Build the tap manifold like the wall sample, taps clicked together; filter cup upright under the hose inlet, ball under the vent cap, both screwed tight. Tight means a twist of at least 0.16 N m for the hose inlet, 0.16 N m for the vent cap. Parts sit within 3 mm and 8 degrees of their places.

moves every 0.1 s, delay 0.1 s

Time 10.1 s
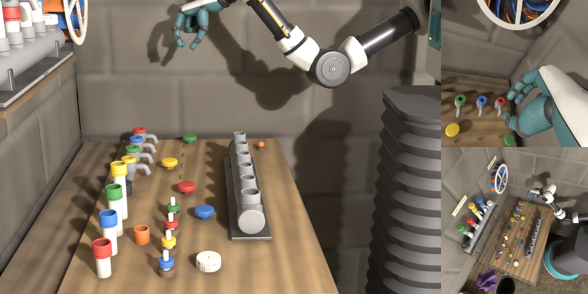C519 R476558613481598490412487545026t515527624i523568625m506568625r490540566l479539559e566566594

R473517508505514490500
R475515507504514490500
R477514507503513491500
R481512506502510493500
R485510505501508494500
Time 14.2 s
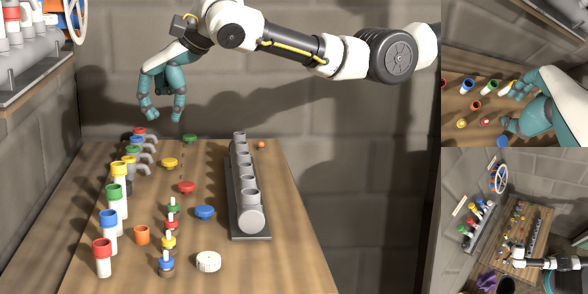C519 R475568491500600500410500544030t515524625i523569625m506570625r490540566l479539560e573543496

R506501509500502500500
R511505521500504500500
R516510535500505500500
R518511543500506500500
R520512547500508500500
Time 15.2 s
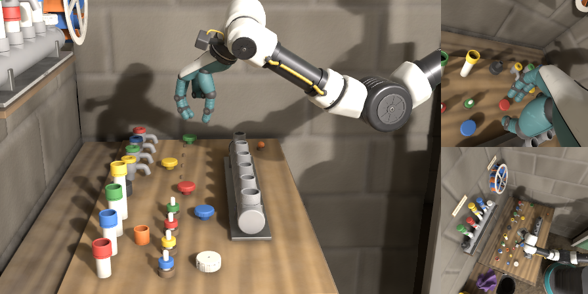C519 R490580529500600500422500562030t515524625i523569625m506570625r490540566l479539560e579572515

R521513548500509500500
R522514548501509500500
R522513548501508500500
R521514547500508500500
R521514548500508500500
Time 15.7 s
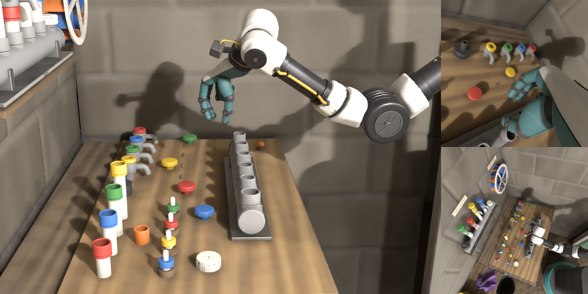C519 R501588554499600500432500573030t515524625i523569625m506570625r490540566l479539560e586582534

R521515547500508499500
R521515547500508499500
R521515547500508500500
R521515546501508500500
R521516547501509500500
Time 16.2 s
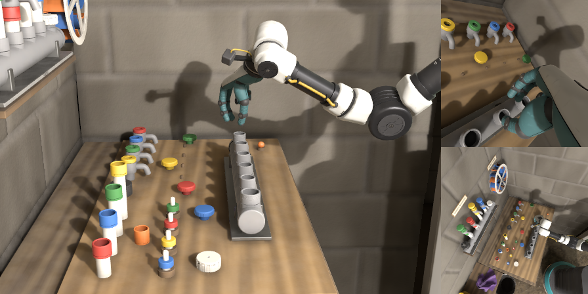C519 R511597579500600500443500582030t515524625i523569625m506570625r490540566l479539560e597586557

R520517546500509500500
R520519546500508500500
R519520546500508500500
R519520546500508500500
R518521545500509500500
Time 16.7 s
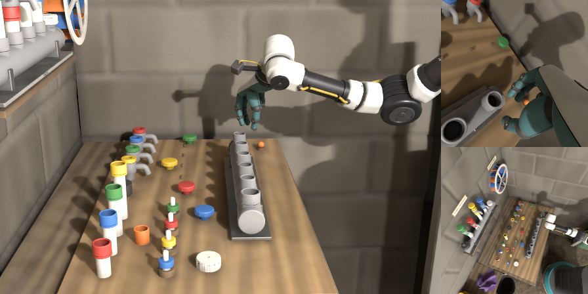C519 R521608604500600500456500590030t515524625i523569625m506570625r490540566l479539560e610582577

R517523544501509500500
R516524543501508500500
R515523540500508500500
R512520533500507501500
R509514523501505501500
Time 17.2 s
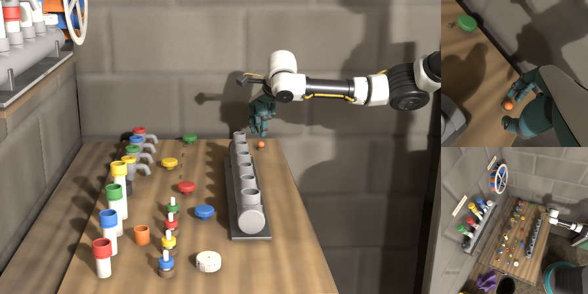C519 R528620625500600499470501595030t515524625i523569625m506570625r490540566l479539560e616578585

R505507512
hold
R501498499500500500500
hold
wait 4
R500498499
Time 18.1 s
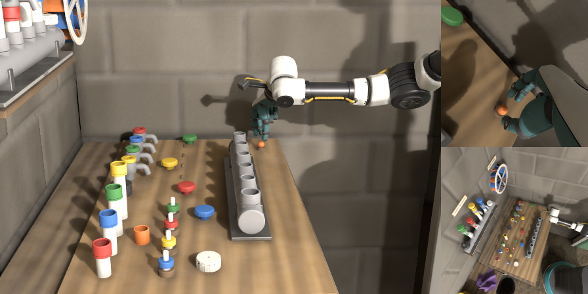C519 R529623629500600500472500596030t515524625i523569625m506570625r490540566l479539560e616578586

hold
hold
hold
R501503499
R501509499
R501513499
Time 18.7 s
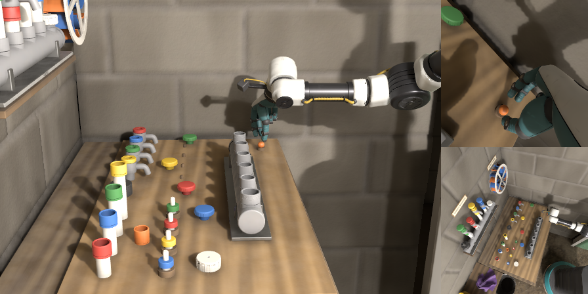C519 R529625629500600500472500596030t515524625i523569625m506570625r490540566l479539560e616578584

R501513499
R501509500
R501504499
R501500499
hold
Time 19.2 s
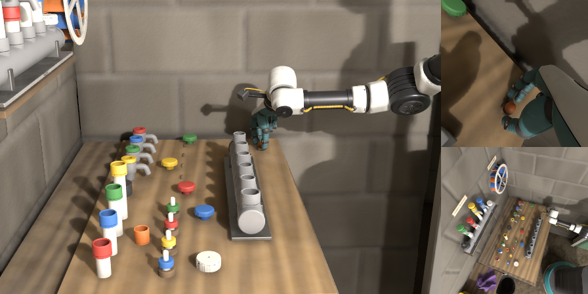C519 R529629629500600500472500596030t515524625i523569625m506570625r490540566l479539560e615580582

Rt500507500i500495500m500495500
Ri500489500m500489500
Rt500507500
Rt500505500i500495500m500495500
Rt500502499m500500499
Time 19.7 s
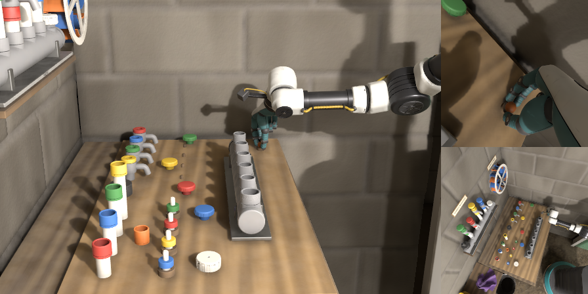C519 R529629629500600500472500596014t515531625i524560626m506560625r490540566l479539560e615580582

Rt501506498i500498499m500499499r500500498l500500498
Rr500500497
Rt501506499i500497499m500497500l500500497
R501497499i499496499r500500497
R501495499r500500497l500500498
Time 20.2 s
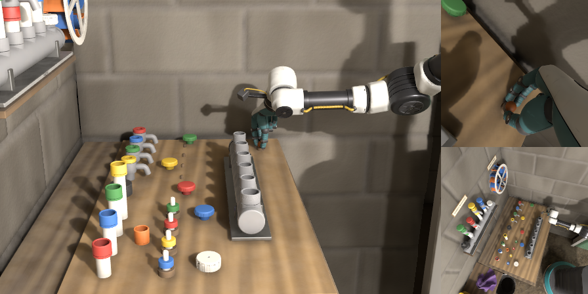C519 R529629629500600500472500596013t515532624i524560625m507560625r490540563l479539557e615580582

R501491499r500500497l500501498
R499484496
R496476491
R490469481r499501499l500501499
R485464471
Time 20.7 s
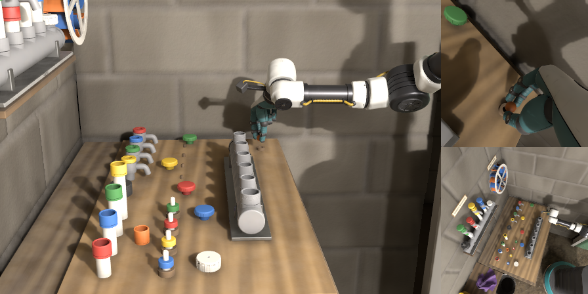C519 R527621625500600500472500596013t515532625i523560625m507560625r490540560l478541554e614579583

R481463465
R480464462
R480470460
R481478459
R485491464
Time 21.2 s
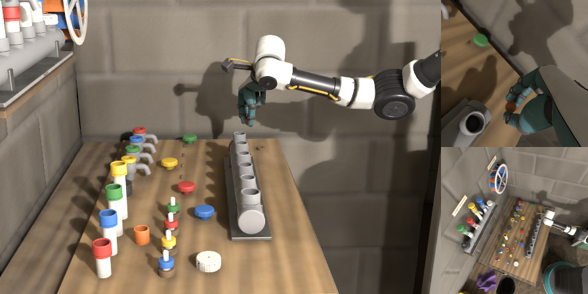C519 R518606608500600500472500596013t515532625i523560625m507560625r490541559l478541554e604580574

R490499472
R496502485
R499500495
hold
hold
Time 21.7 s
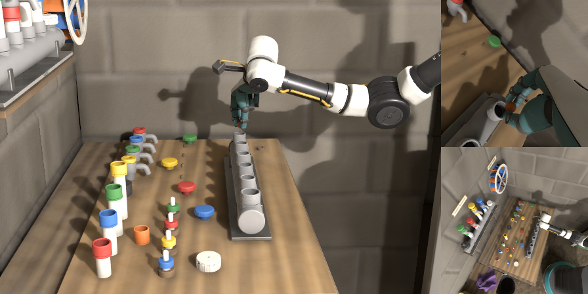C519 R514606599500600500472500596013t515532625i523560625m507560625r490541559l478541554e597582563

hold
R500498497
R498498495
R498498495
R499500497
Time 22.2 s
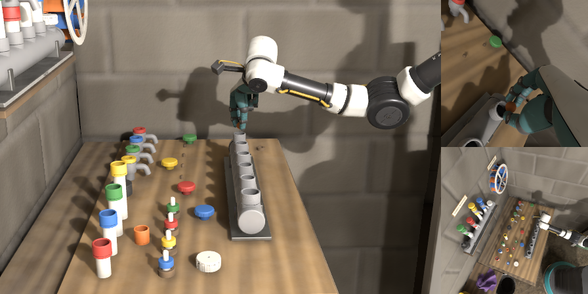C519 R513606598500600500472500596013t515532625i523560625m507560625r490541559l478541554e597582562

R501503499
R501504499
R501504499
R501503499
R502503500
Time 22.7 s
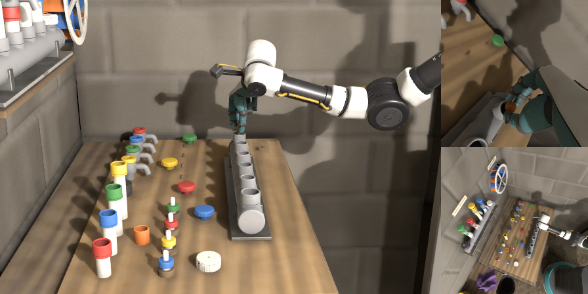C519 R512608597500600500472500596013t515532625i523560625m507560625r490541559l478541554e597583561

hold
hold
R501499499t500504499i500498500
R501498499t500501500i500499500m500499500
Rt500499500i500501500m500501500
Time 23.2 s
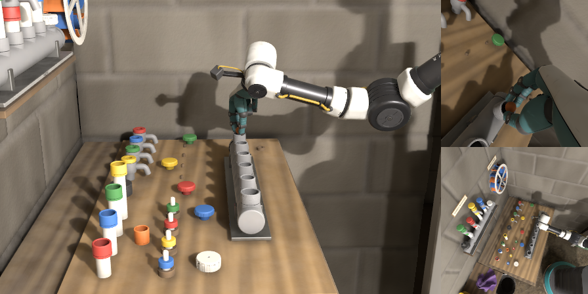C519 R512609597500600500472500596013t515531625i524560626m507560625r490541559l478541554e597583561

Rt500497500i500504500m500503500
Rt500495500i500506500m500506500
Ri500506500m500508500r500500502l500500502
Rm500507500
Rt500500499l501498503
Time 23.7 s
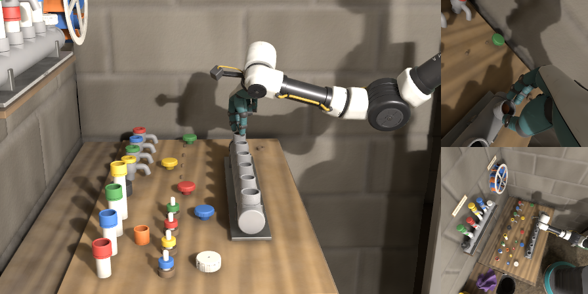C519 R512609597500600500472500596026t515526625i524566625m507568625r490541561l478541555e597583561

Rm499500500r500500502l501498503
Rt500499500i500501500m500500501r500500502l501499503
R501496499m500499500r500500502
R501494499t500493500i500507500m500505500r500500502
R498488496500498500500t500487500i500514500m500513500r500500502
R492484490500495500500
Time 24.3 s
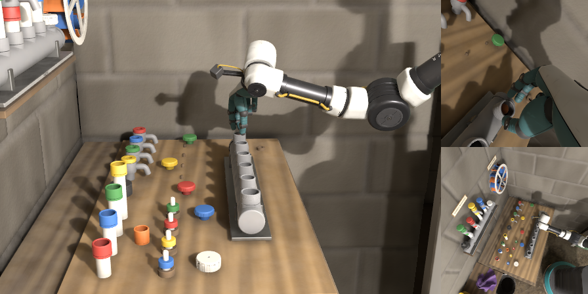C519 R512607597500600500471500596039t515520624i524574626m506574625r490541565l479540559e596582561

R482488478500490500500r500499501
R474497467500485500500
R471505462500483500500
R472509462500482500500
R474512463500482501500
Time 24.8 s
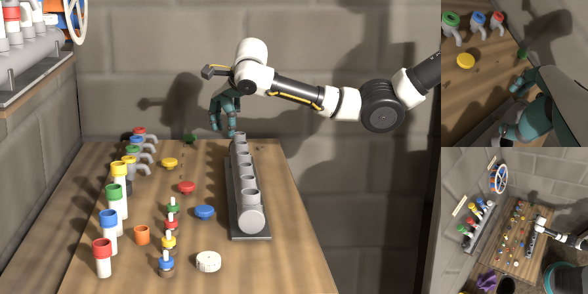C519 R499607582501600500448501585054t514513624i524581625m506581626r490540566l479540559e589581549

R477513464500482501500
R480515466500481501500
R481515467500481501500
R483517468500482500500
R483516468500482500500
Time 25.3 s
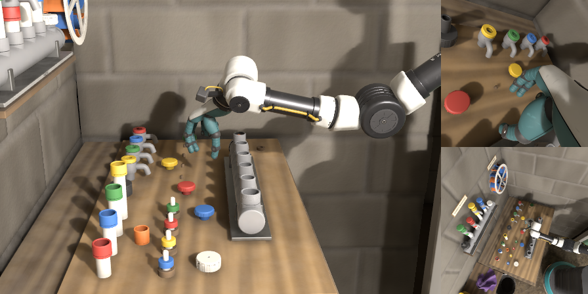C519 R488615565501600500423500564054t514513624i524581625m506581626r490540566l479540559e586581539

R484515470500482501500
R486514473500483501500
R489511479500487501500
R492506484499490501500
R497502491
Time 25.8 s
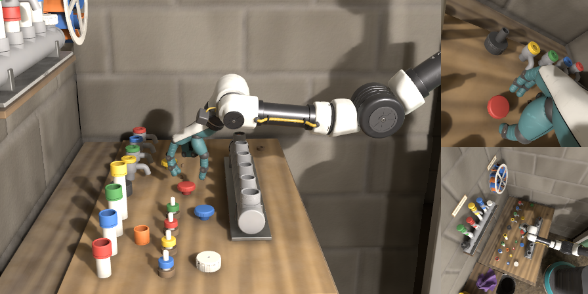C519 R481623552500600500409500541054t514513624i524581625m506581626r490540566l479540559e583578534

R500499497500498500500
hold
hold
R501502500
R501506500500500501500
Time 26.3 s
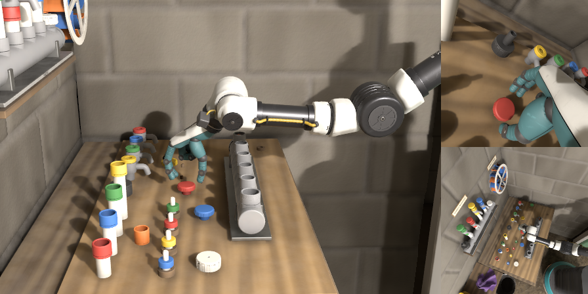C519 R480623552500600500408500540054t514513624i524581625m506581626r490540566l479540559e583578533

R501509499
R501508499t501507500i500494500m500494500
R501506499t501513500i500488500m500488500
R501503499i500488500m500487500
Rt500511500i500488500m500487500
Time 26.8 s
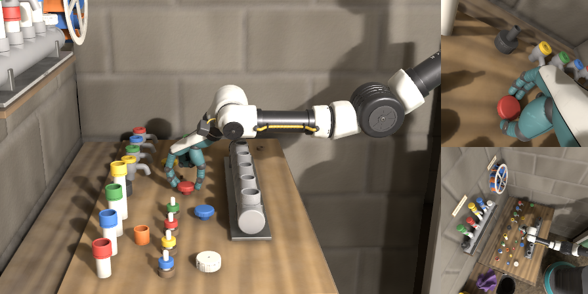C519 R480628552499600500408500540037t515521625i524572626m506572626r490540566l479540559e583578533

Rt500503499i500499500m500499499
Rt501511498i499498499m500498498r500501498l500500499
Rt501518495i499495498m500495496r500500497l500500497
Rt501518496i499492498m500492497
Rt501518496i499490498m500490497r500500497
R501497500r500500497l501501498
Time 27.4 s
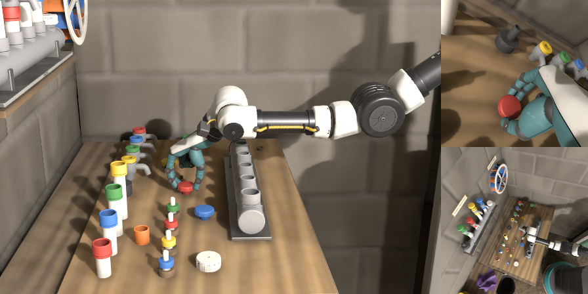C519 R480628552500600500408500540035t515522624i524572626m506572625r490540563l478540557e583578533

R501495500l501501498
R501492499r500500497l501501498
R501484493500498500500
R501477486500495500500r500501497l500500498
R500472471500491500500
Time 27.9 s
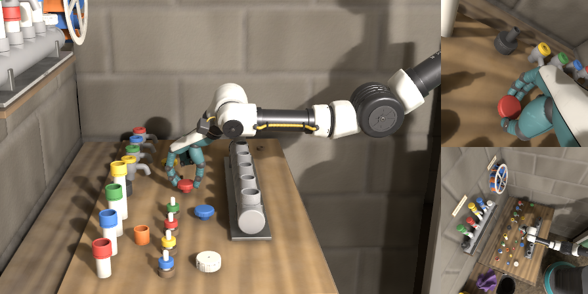C519 R480625550500600500408500538035t515522624i524572625m507572625r490540559l479541554e583578533

R500472459500487500500l500500498
R499475449500484500500
R498481447500483500500r500501499l500501499
R496487445500482500500
R495492446500482500500
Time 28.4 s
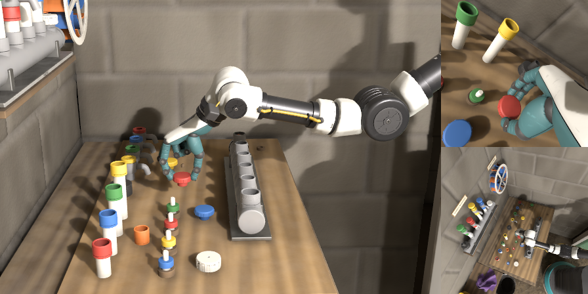C519 R479613528500600500401500514035t515522624i524572625m507572625r490541557l478541551e582577522

R495497448500481500500t502518496r499501499
R495501451500482500500
R496502461500485500500
R497501472499489501500
R499500486
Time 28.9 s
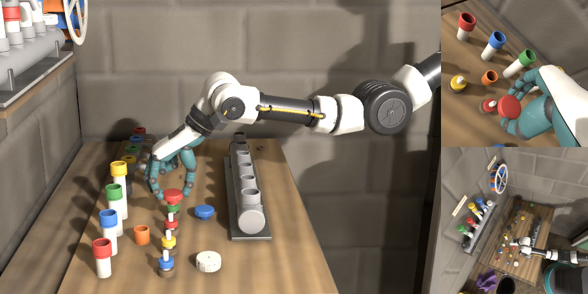C519 R476614505500600500401500486035t516522624i524572625m507571625r490542556l478542551e579571513

hold
R501498500500500500500
hold
hold
hold
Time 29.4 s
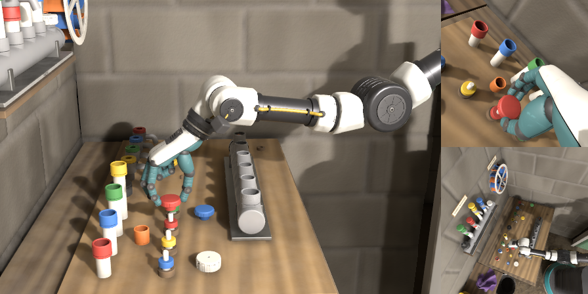C519 R475614502500600500402500481035t516522624i524572625m507571625r489542556l478542551e578569512

R501500500
R501501501501500500500
R501503501
R502503500
R502504499
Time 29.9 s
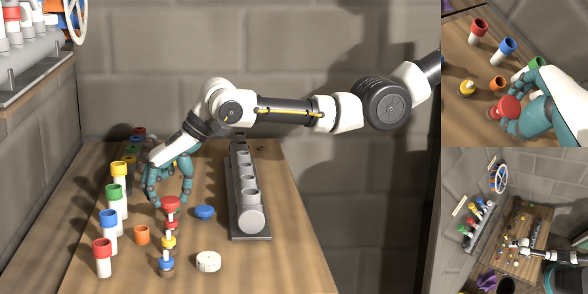C519 R475616502500600500402500481035t516522624i524572625m507571625r489542556l478542551e578569512

R502504499
R501504499
R501504499
hold
hold
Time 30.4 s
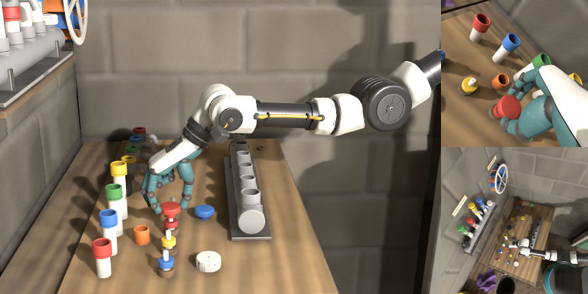C519 R475619502500600500402500481035t516522624i524572625m507571625r489542556l478542551e578569512

hold
hold
hold
R503498500
hold
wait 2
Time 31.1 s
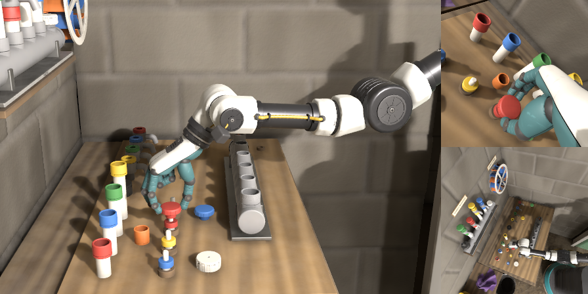C519 R475619502500600500402500481035t516522624i524572625m507571625r489542556l478542551e579570512

R501502499t501528491i498485496m499487496r500501500
R501505499t503537486i498480494m499482494
R502507499t503538485
R502509499i497480494m499481493
R502512500
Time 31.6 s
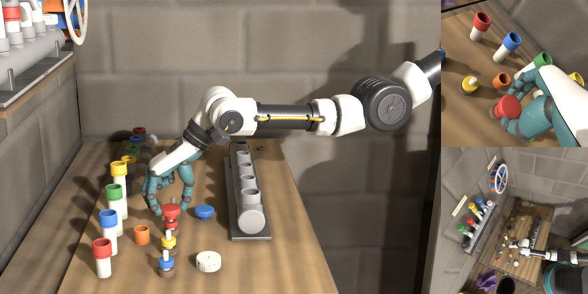C519 R475620502499600500402499481033t515523624i525571625m506571625r490543556l478542551e578569512

R502515500t504537486
R503518500
R504520500
R504520500
hold
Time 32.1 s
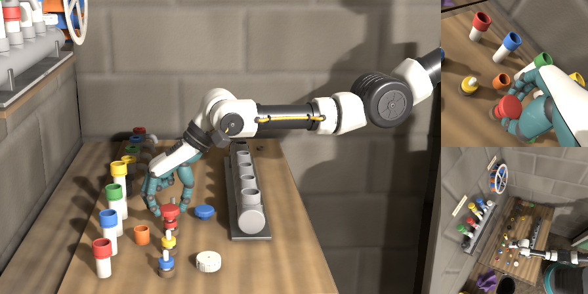C519 R475620502498600500402498481033t515522624i524571625m505570625r490543556l478542551e577568512

hold
R504508500
R504499500t503529491i498485496m501486495
R503498500t501510498i499495499m500495499
R503498499t500499500i500501500m500501500
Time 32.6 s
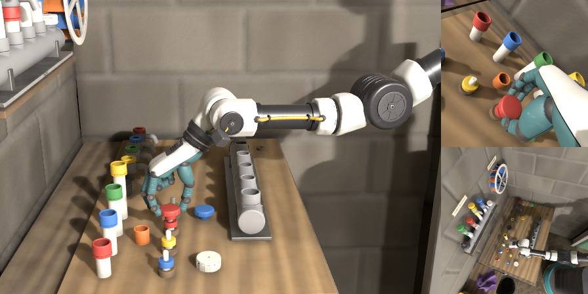C519 R475620502500600500402500481033t515522624i524571625m505570625r490543556l478542551e578569512

Rt500497500i500503500m499503500
Rt500496500i500505500m500505500
Rt500492500i500510500m500509500r500498503l501498502
Rt500494500i500507500m501507500r500497504l501497503
Ri500503500m501504500r500498506l500498505
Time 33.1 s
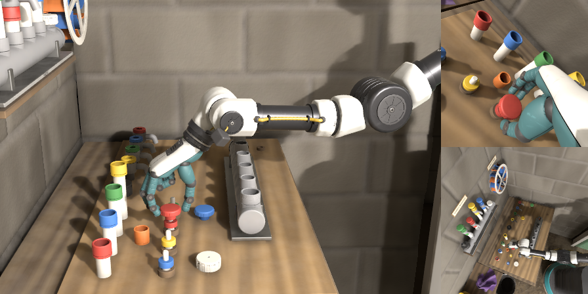C519 R475620502500600500402500481049t515515624i524579625m505578625r490542558l478540552e578569512

Rt500498500i500501500m501502500
R502496499t500499500r500500503l500500503
R502493499t500498500i500502500m500502500r500500502
R502487499500499500500r500500502l501500502
R503481496500496500500m500501500r500500502
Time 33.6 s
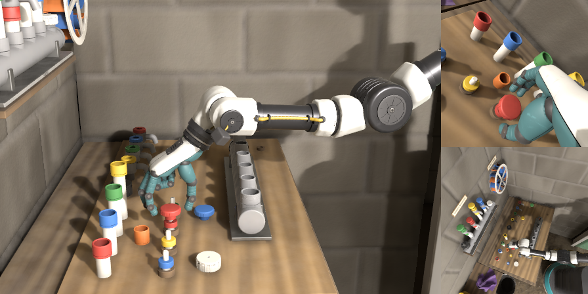C519 R475619502500600500402500481055t515512624i524582625m506582625r490540563l478539557e579570512

R508482487500491500500r500500502l501500502
R514489478500486500500
R518496471500483500500r500500501
R519500470500483500500
R519503470500483500500
